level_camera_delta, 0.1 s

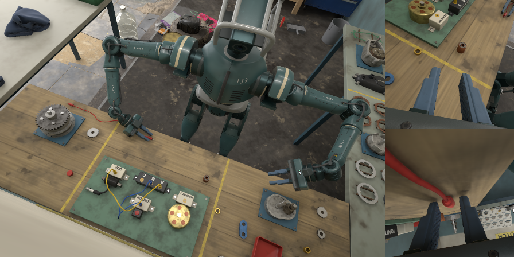R -130 1023 538, 76 56 -32, 38 0 92, 26. L 402 820 270, -82 57 1, 1 0 100, 26. Base. Camera 1039, 9 86 51, 99 -10 0

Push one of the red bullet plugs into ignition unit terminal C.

R500500500500500500474 L500500500 B500500500
